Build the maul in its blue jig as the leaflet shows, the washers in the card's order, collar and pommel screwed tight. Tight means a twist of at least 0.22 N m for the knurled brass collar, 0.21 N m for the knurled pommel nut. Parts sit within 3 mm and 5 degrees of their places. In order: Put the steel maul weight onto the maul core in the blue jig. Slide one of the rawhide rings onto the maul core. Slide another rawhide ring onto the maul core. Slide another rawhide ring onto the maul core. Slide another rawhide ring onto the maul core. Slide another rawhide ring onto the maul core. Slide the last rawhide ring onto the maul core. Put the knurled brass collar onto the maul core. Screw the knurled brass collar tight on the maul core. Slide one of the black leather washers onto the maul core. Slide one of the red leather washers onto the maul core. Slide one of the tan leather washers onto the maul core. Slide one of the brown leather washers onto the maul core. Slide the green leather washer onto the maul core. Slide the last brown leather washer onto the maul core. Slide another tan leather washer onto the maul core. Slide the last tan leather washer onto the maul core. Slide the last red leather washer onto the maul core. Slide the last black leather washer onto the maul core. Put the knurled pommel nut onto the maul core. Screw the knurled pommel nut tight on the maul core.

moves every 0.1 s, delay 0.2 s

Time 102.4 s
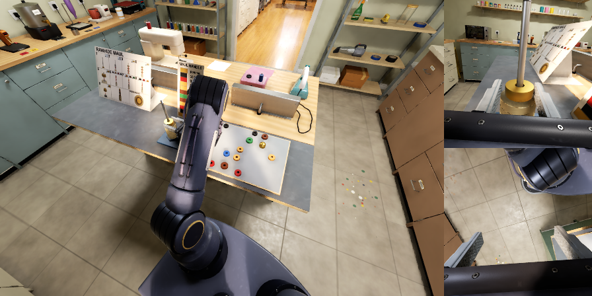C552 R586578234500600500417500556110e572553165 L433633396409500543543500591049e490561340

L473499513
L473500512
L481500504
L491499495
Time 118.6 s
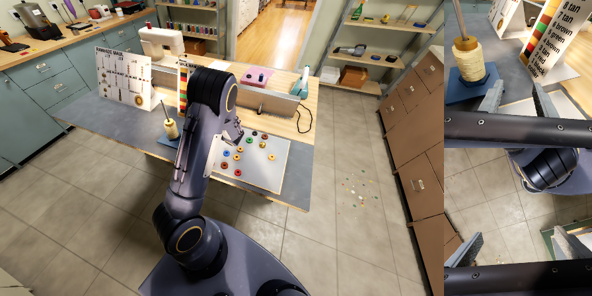C552 R586578234500600500417500556110e572553165 L473640401434537565570500571045e493550328

L548512519487503488500
L546511518487502488500
L539509515489502490500
L528506510493502493500
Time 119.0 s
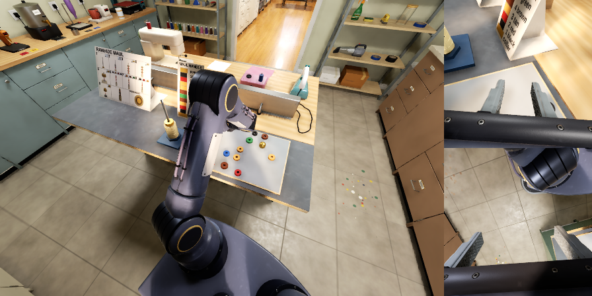C552 R586578234500600500417500556110e572553165 L492645409444558559572500569040e494553332

L515503505496501496500
L505500502499501498503
hold
L499499499500500500500
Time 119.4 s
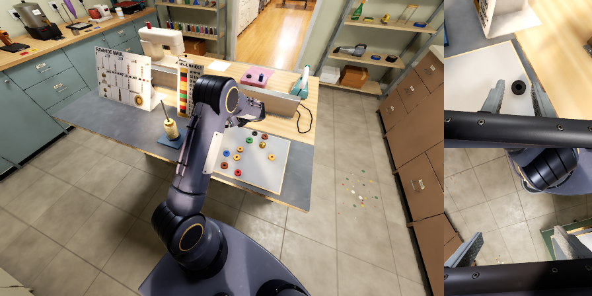C552 R586578234500600500417500556110e572553165 L505647414452570552574500567040e494558336

hold
L499500499500500500496
hold
hold
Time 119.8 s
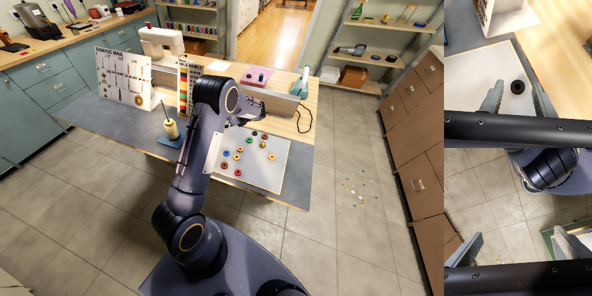C552 R586578234500600500417500556110e572553165 L505647414452571552574500567043e494558336

hold
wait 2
L496505503
L493510507
L492516509
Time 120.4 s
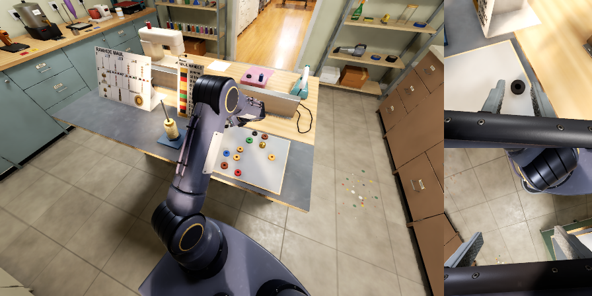C552 R586578234500600500417500556110e572553165 L505648415452570552574500567039e494558336

L493518509500500499496
L495518506
L496516502
L499509500500500500506
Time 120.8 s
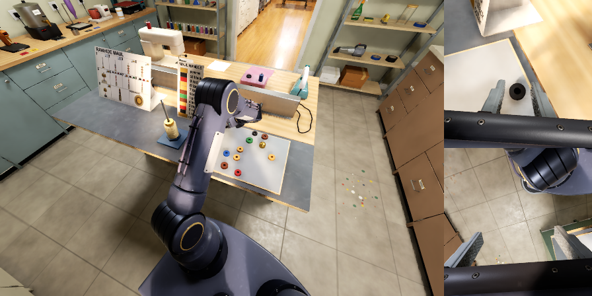C552 R586578234500600500417500556110e572553165 L502654418452571552574500567039e495561339

hold
hold
L499499499500500500465
hold
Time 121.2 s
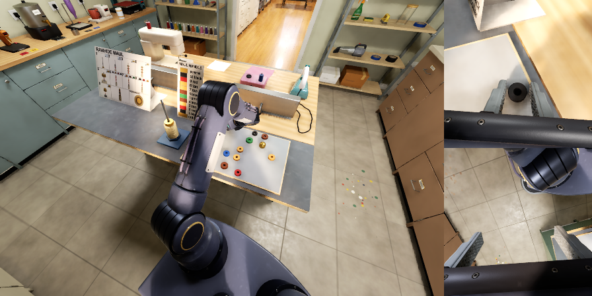C552 R586578234500600500417500556110e572553165 L501658419452571552574500567035e496564341

hold
L500499499
hold
hold
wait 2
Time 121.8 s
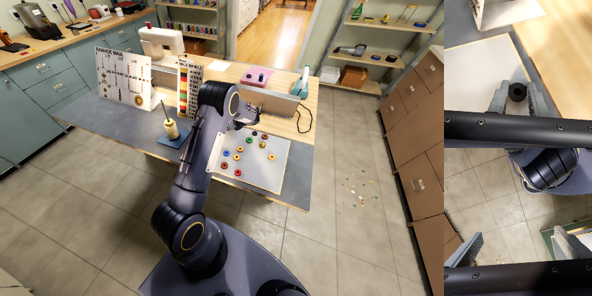C552 R586578234500600500417500556110e572553165 L501658418452571552574500567028e496564341

L498486499
L494473498
L482463494500498500500
L468459490500497500500
L459459488500496500500
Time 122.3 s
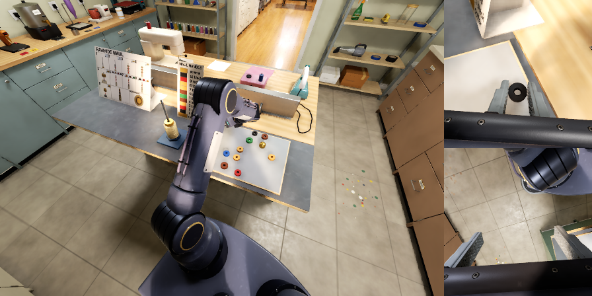C552 R586578234500600500417500556110e572553165 L498649417452571552573500568028e492558337

L457460487500495500500
L456461487500495500500
L456460487500495500500
L456461487500495500500
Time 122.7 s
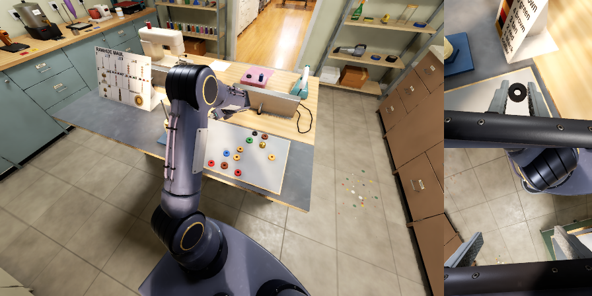C552 R586578234500600500417500556110e572553165 L484634413450571549570500572027e482549331

L456460487500495500500
L457461487500495500500
L456460487500495500500
L457461486500495501500
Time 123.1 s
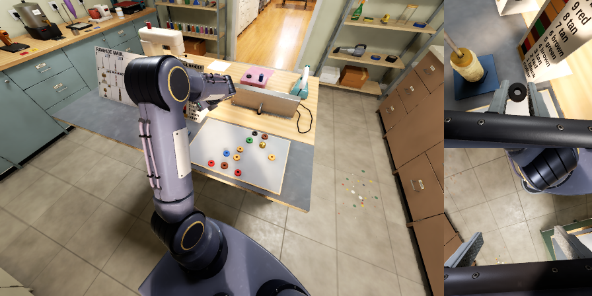C552 R586578234500600500417500556110e572553165 L466618408447571546565500576027e469541320

L456461486500495501500
L454466486500495500500
L453473486500494500500
L456484487500495500500
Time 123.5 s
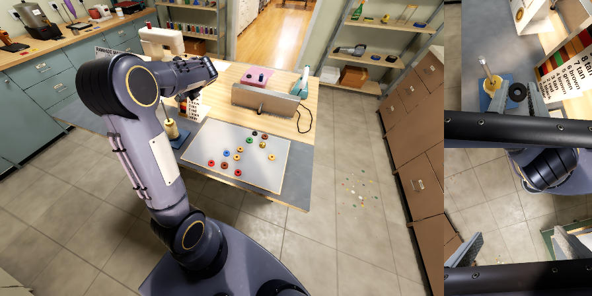C552 R586578234500600500417500556110e572553165 L449603402443571542560500580027e458536309

L466495490500496500500
L481500494
hold
hold
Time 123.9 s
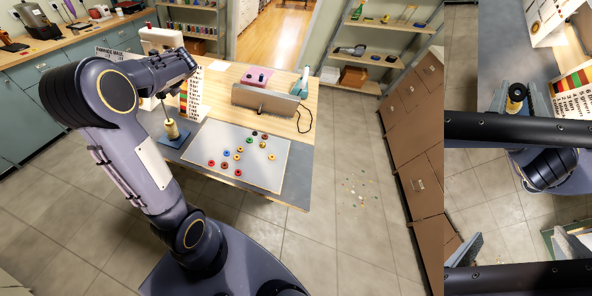C552 R586578234500600500417500556110e572553165 L433597397441571538554500584027e452535302

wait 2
L500501500
L500503500
L500507500
L500512500
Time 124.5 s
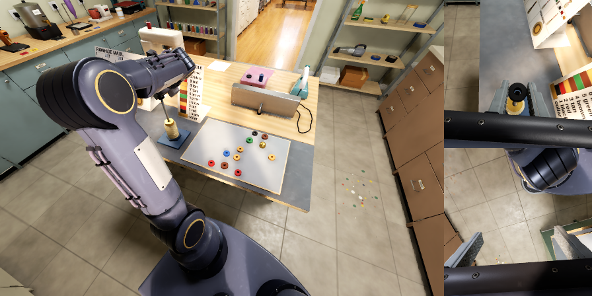C552 R586578234500600500417500556110e572553165 L432598397441571538554500584027e451535301

L500520500
L500528499
L500537499
L500543499
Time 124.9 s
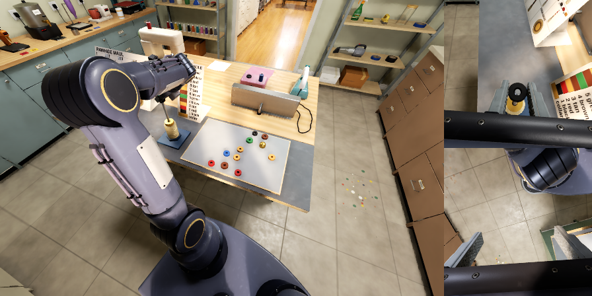C552 R586578234500600500417500556110e572553165 L432603398441571538554500584027e452535303

L500547499
L500543499
L501534499
L500522499500500500515
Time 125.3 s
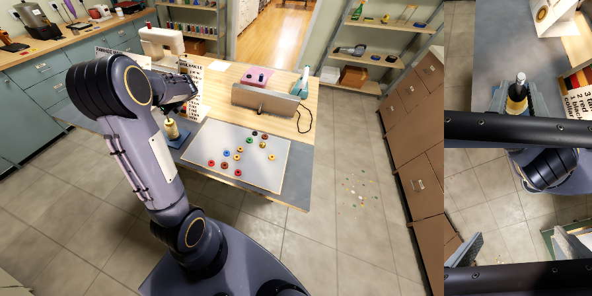C552 R586578234500600500417500556110e572553165 L432620397440571538554500584027e456537309

L500511499500500500512
hold
hold
hold
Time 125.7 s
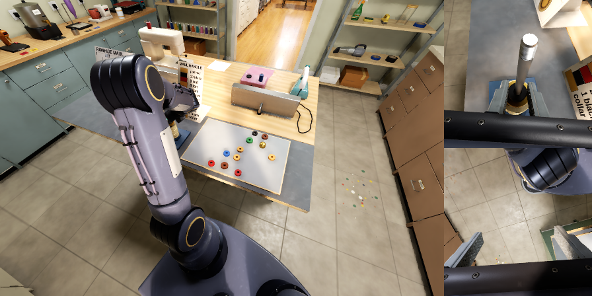C552 R586578234500600500417500556110e572553165 L432630397440571538554500584031e458539315

hold
L500499499
hold
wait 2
L511498492
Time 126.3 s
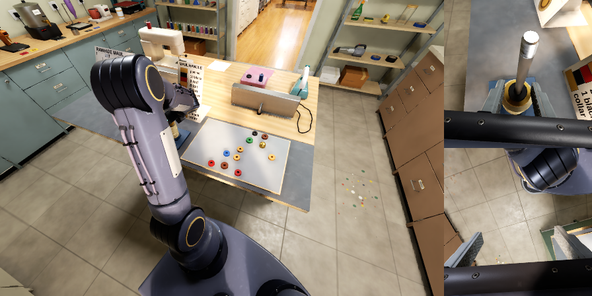C552 R586578234500600500417500556110e572553165 L432630397441571538554500584039e458539315

L523498483500501500500
L535502474500502500500
L539508468500504500504
L542513464500505500500
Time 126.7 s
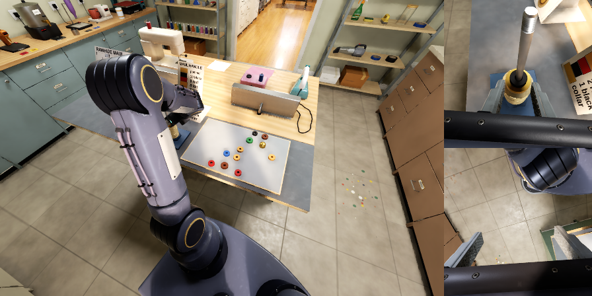C552 R586578234500600500417500556110e572553165 L438630393441571539555500584039e458538313

L542515463500506500500
L543516462500506500500
L543517462499506500500
L543517463499506500500
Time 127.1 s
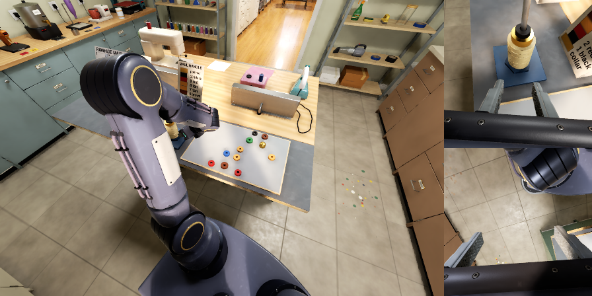C552 R586578234500600500417500556110e572553165 L458636377444570544562499579043e460536309

L543517462500506500500
L543517462500506500500
L541516464499505500503
L535514469499504500500
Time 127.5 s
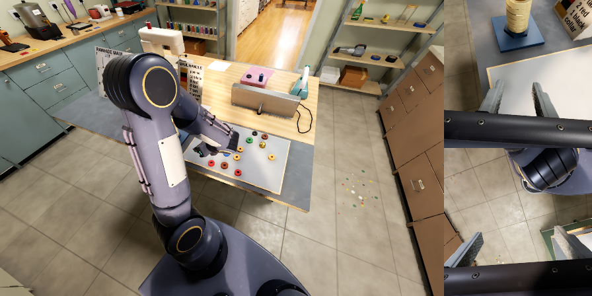C552 R586578234500600500417500556110e572553165 L474642363448570549568500573043e466536311

L526510477500503500500
L515506487500502499496
hold
hold
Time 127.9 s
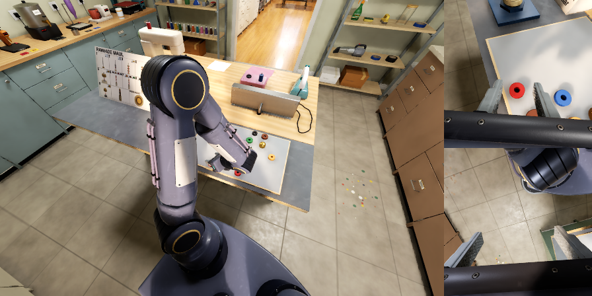C552 R586578234500600500417500556110e572553165 L487647352451570552572500569046e478538314

L499500500499500500506
hold
hold
hold
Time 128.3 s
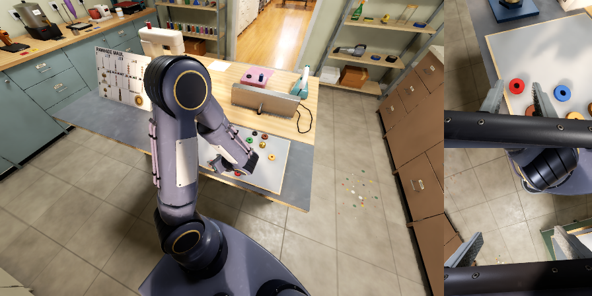C552 R586578234500600500417500556110e572553165 L488648352451571551572500569042e479538314

hold
hold
L499500500
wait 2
L495505503
L492511507
L490516509
L491518508501500500494
